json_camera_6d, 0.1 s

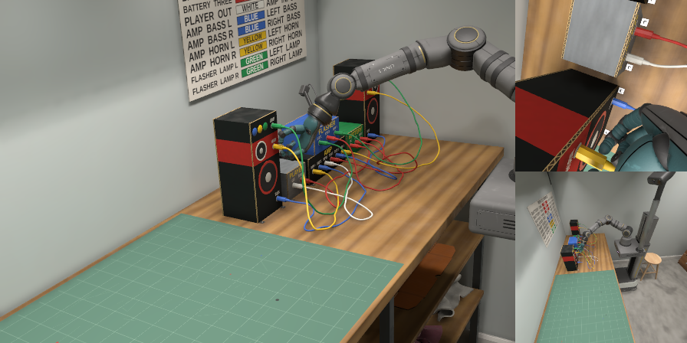R 52 -57 1529, -89 35 -30, 17 86 48, 10, tips 14 23 90, 14 55 92, 6 36 62. Base. Camera 664, -7 -93 -35
{"arm": {"position": [0.052, -0.057, 1.529], "rotation": [-0.431, -0.375, 0.821, 0.175, 0.858, 0.483], "gripper": 0.010, "thumb": [0.014, 0.023, 0.090], "index": [0.014, 0.055, 0.092], "middle": [0.006, 0.036, 0.062]}, "base": [0.000, 0.000, 0.000]}

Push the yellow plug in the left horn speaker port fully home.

{"arm": {"position": [0.051, -0.057, 1.528], "rotation": [-0.431, -0.375, 0.821, 0.175, 0.858, 0.484], "gripper": 0.009, "thumb": [0.014, 0.024, 0.090], "index": [0.014, 0.054, 0.092], "middle": [0.006, 0.036, 0.061]}, "base": [0.000, 0.000, 0.000]}
